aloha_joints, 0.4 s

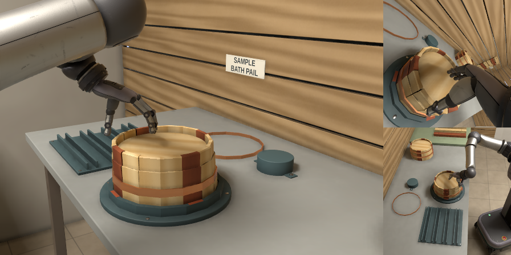R joints 112 29 65 103 -107 -103 132, 512 -126 134, 6 -12 -99, 44 -89 13, 81, tips 12 -11 103, 18 89 104, 3 89 105, -11 90 102. Torso joints 725. Base. Camera -98 -646 380, 82 50 -29, 52 -85 0
[1.959, 0.510, 1.130, 1.798, -1.862, -1.799, 2.308, 1.00, 0.012, -0.011, 0.103, 0.018, 0.089, 0.104, 0.003, 0.089, 0.105, -0.011, 0.090, 0.102, 0.725, 0.000, 0.000, 0.000]

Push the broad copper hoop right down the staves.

[1.962, 0.495, 1.120, 1.799, -1.860, -1.806, 2.322, 1.00, 0.012, -0.011, 0.104, 0.018, 0.088, 0.105, 0.003, 0.089, 0.105, -0.011, 0.090, 0.102, 0.725, 0.000, 0.000, 0.000]
